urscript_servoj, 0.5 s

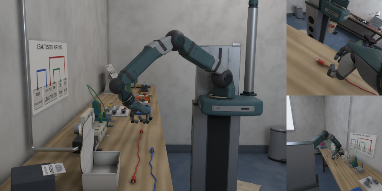R joints 62 50 81 87 -149, 245 -410 55, -31 -7 -95, -7 100 -5, 10, tips 18 29 107, 17 65 107, 6 43 74. Torso joints 585. Base. Camera 1650 -278 414, -98 -8 -15, -8 100 0
servoj([1.0787, 0.8727, 1.4157, 1.5175, -2.6026])
rq_move(228)
set_thumb([0.018, 0.029, 0.107])
set_index([0.017, 0.065, 0.107])
set_middle([0.006, 0.043, 0.074])
set_torso([0.585])
set_base([0.000, 0.000, 0.0000])

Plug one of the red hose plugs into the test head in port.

servoj([1.0883, 0.9206, 1.3881, 1.5436, -2.6320])
set_index([0.018, 0.065, 0.108])
set_middle([0.006, 0.043, 0.075])
